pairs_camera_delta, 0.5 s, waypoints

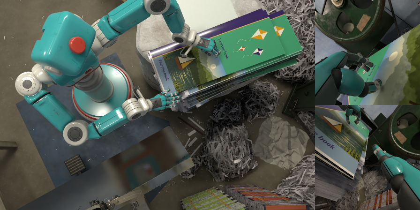R 22 -24 1057, 25 -8 96, 94 -22 -27, 20, tips 37 68 49, 18 95 64, 3 102 67, -11 97 63, -26 80 57. L 222 -202 1090, 52 32 79, -78 -18 59, 23, tips 11 -16 82, 15 -48 83, 4 -48 82, -7 -26 43, -14 -26 39. Camera 1814, 0 -16 -99

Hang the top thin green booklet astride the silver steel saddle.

R: position x=+0 y=+0 z=+0 grip=-1 thumb thumb_x=+1 thumb_y=+0 thumb_z=+0 index index_x=+0 index_y=-1 index_z=+0 middle middle_x=+0 middle_y=+0 middle_z=+0 ring ring_x=+0 ring_y=+0 ring_z=+0 little little_x=+0 little_y=+0 little_z=-1 | L: position x=-42 y=+8 z=+2 rotation rx=+0.0 ry=-0.3 rz=+0.0 grip=+20 thumb thumb_x=+1 thumb_y=+21 thumb_z=-1 index index_x=+0 index_y=+0 index_z=+0 middle middle_x=+0 middle_y=-1 middle_z=+0 ring ring_x=+0 ring_y=+0 ring_z=-1 little little_x=+0 little_y=+0 little_z=+0
